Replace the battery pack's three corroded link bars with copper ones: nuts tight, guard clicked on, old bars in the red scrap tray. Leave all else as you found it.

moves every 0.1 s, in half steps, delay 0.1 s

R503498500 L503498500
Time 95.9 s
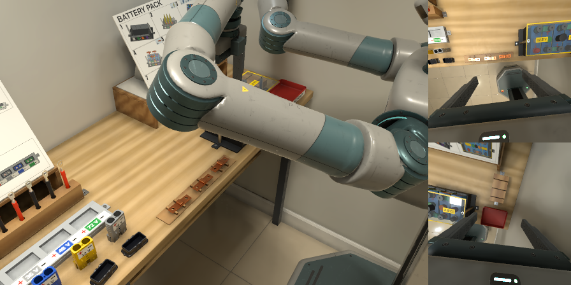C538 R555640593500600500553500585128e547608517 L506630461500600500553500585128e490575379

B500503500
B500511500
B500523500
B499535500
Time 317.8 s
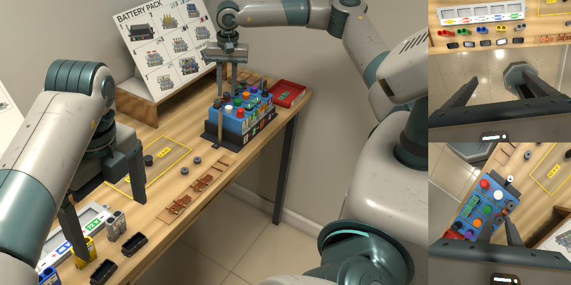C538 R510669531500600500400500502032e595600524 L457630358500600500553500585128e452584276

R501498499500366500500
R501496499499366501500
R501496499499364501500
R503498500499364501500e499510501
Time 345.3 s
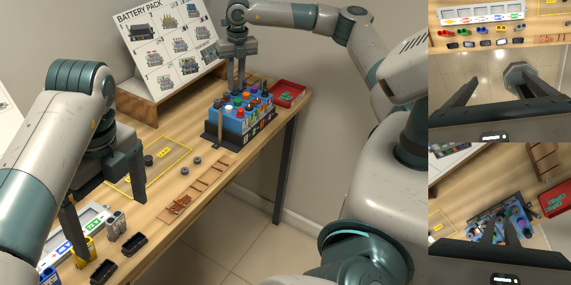C538 R518669541500600500593500537022e602608526 L457630358500600500553500585128e452584276

R503496497499370501500
R503496497500378500500
R503496497500412500500
hold
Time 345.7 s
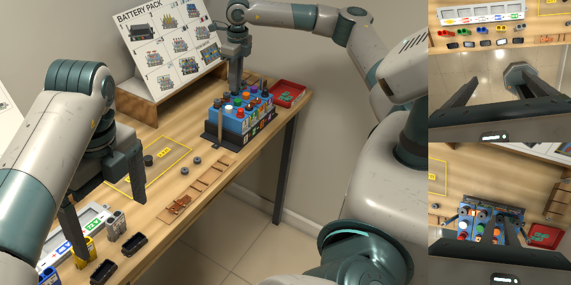C538 R518669541500600500545500589022e602608526 L457630358500600500553500585128e452584276

hold
hold
hold
hold
R501496499500504500510
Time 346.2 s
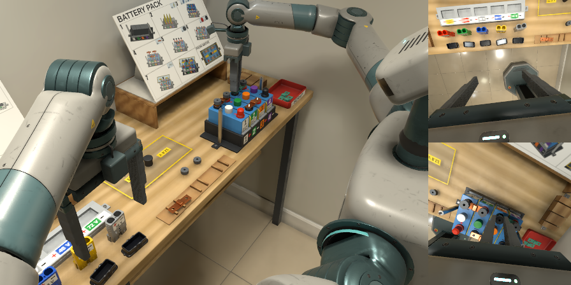C538 R518669541500600500533500594022e602609526 L457630358500600500553500585128e452584276

R501496499500516500509
R501498499500554500500e493492499
R500498497500596500500
R500498497500626500500
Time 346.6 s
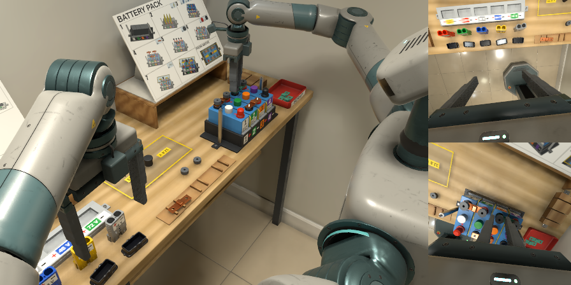C538 R518669541500600500542500591031e602608526 L457630358500600500553500585128e452584276

R500498497500640500500
R501498499500642500500e496494499
R501498499500644500500
R501496499500644500500
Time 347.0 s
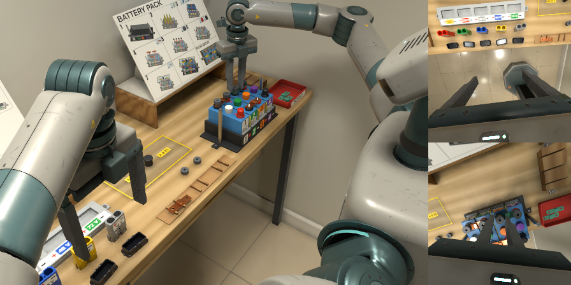C538 R518669541500600500593500537031e602607526 L457630358500600500553500585128e452584276

R503498497500644500500
R501498499500642500500e496492499
R501498499500642500500
R501498499500642500500
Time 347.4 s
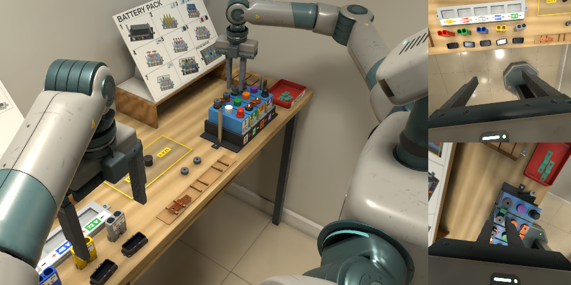C538 R518669541500600500590500456031e602607525 L457630358500600500553500585128e452584276

R501498499501644499500
R501498499501644499500
R501498499501644499500e497490497
R501498499501644501500
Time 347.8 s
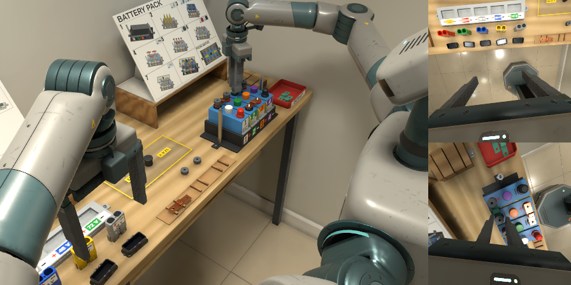C538 R518669541500600500528500404031e602606525 L457630358500600500553500585128e452584276

R501496499501642501500
R503496497500642500500
R503498497500642500500
R503498497501644499500e493492499
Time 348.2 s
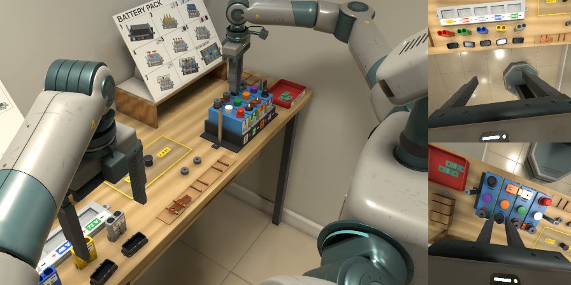C538 R518669541500600500449500414031e602604525 L457630358500600500553500585128e452584276

R501498499501644499500
R501498499501644499500
R501498499500644500500
R501498499500642500500e494488497
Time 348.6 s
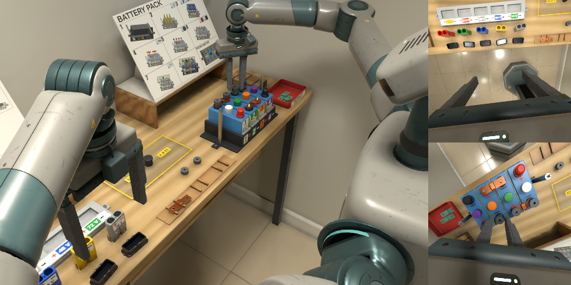C538 R518669541500600500402500480031e602603525 L457630358500600500553500585128e452584276

R501498499500642500500
R501496499500642500500
R500498497501636499500
R500498497501602499500
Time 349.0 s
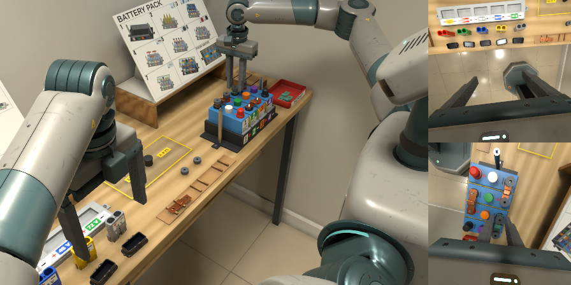C538 R518669541500600500419500559031e602602525 L457630358500600500553500585128e452584276

R500498497500560500469
R501496499500522500500
R501496499500494500500
R501496499500452500500
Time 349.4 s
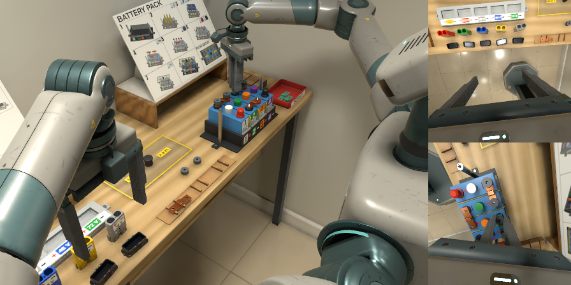C538 R518669541500600500453500588023e602601525 L457630358500600500553500585128e452584276

R501496499500410500500
R501496499500382500500e494504500
R501496499499370501500
R501496499499368501500
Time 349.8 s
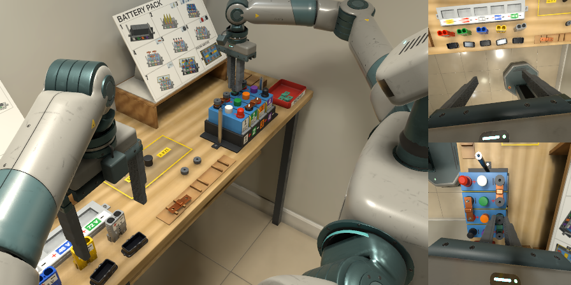C538 R518669541500600500422500563023e602602525 L457630358500600500553500585128e452584276

R501496499499366501500
R501496499500366500500e497504500
R501496499501366501500
R501496499500366503500
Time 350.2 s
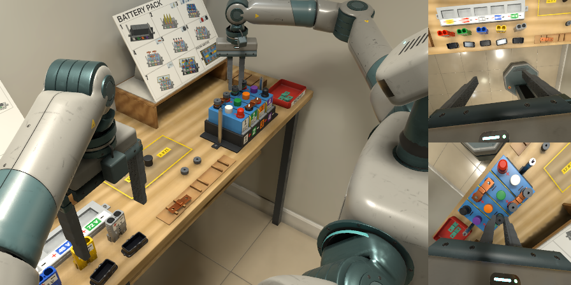C538 R518669541501600500400501491023e601603525 L457630358500600500553500585128e452584276

R501496499499366501500
R501496499499366501500e497502500
R501496499499366501500
R501496499499366501500
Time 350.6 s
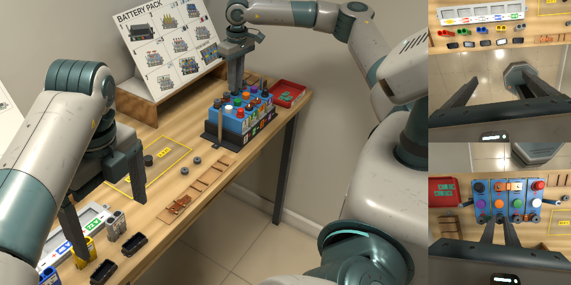C538 R518669541501600500435501424023e602604525 L457630358500600500553500585128e452584276

R501496499499366501500
R501496499499364501500
R501496499499364501500e494502500
R501496499499366501500
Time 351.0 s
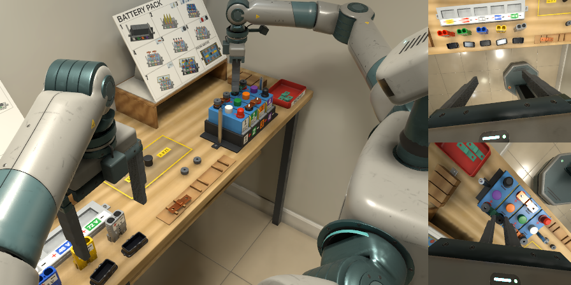C538 R518669541500600501507501400022e602605525 L457630358500600500553500585128e452584276

R500496497500366500500
R500496497500366500500
R500496497500366500500
R500496497500366500500
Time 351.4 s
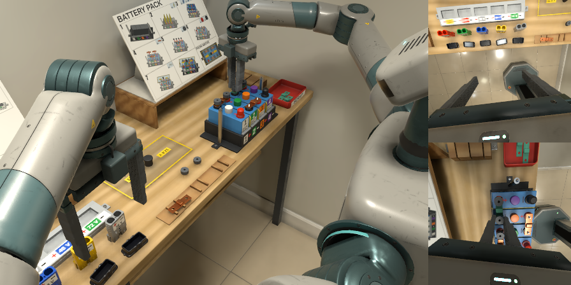C538 R518669541500600500575501434022e602606525 L457630358500600500553500585128e452584276

R501496499500366500500e494502500
R501496499500366500500
R503496497500366500500
R503496497500366500500
